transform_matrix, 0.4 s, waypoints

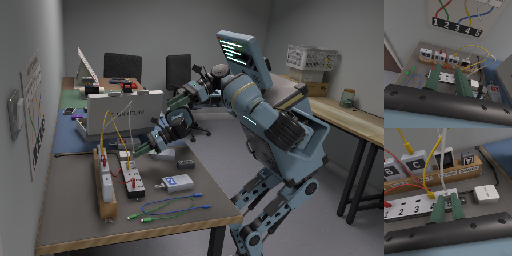R 704 56 74, 86 0 -50, 1 -100 2, 15. L 608 186 320, 87 0 -50, 1 -100 0, 30. Base. Camera 917 1169 630, -35 -87 -35, -94 34 9
right matrix: 0.504 0.008 0.864 0.704 0.017 -1.000 -0.001 0.056 0.864 0.015 -0.504 0.074; gripper: 0.015
left matrix: 0.498 0.007 0.867 0.608 0.007 -1.000 0.004 0.186 0.867 0.004 -0.498 0.320; gripper: 0.030
base: 0.000 0.000 0.000

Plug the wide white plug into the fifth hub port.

right matrix: 0.495 0.018 0.869 0.733 0.021 -1.000 0.009 0.056 0.869 0.014 -0.495 0.075; gripper: 0.000
left matrix: 0.498 0.010 0.867 0.609 0.008 -1.000 0.007 0.186 0.867 0.004 -0.498 0.320
